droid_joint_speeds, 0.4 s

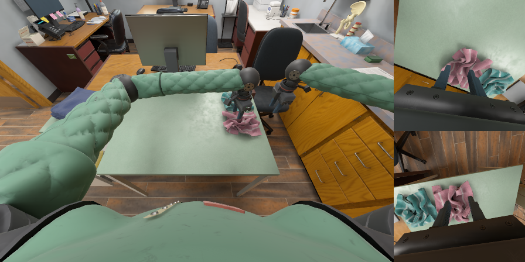R joints 78 73 -86 119 82 -84 -47, 644 -418 1004, 0 0 -100, -100 -5 0, 41. L joints 74 10 -85 107 70 -93 21, 609 -217 999, 8 -7 -99, 95 29 5, 41. Torso joints 762. Base. Head 0 54. Camera 136 -6 1510, 58 0 -82, 0 -100 0

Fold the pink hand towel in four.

[-0.06, -0.01, -0.02, 0.01, -0.05, 0.06, -0.09, 0.63, -0.14, 0.00, -0.01, 0.15, -0.32, 0.04, 0.71, 0.63, 0.000, 0.000, 0.000, 0.000, 0.00, 0.00]
